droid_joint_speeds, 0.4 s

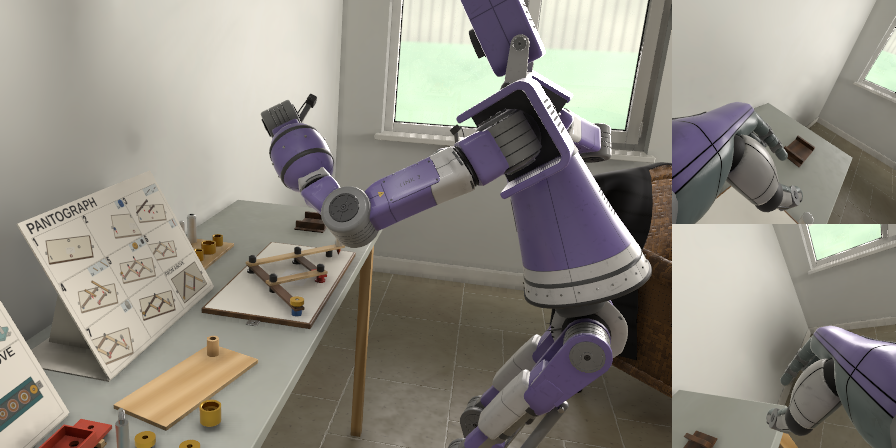R joints -41 56 48 131 10 -45 135, 395 -483 1001, 79 21 -58, 25 -97 0, 19, tips 15 23 124, 15 71 126, 7 44 74, -10 40 66. L joints 76 23 -32 90 82 -74 31, 542 -13 1103, -35 -67 -65, -89 46 0, 21, tips 15 -21 125, 15 -72 125, 6 -43 74, -10 -40 66. Torso joints 460. Base. Camera -103 1367 1422, 36 -88 -30, -92 -39 4

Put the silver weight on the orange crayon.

done
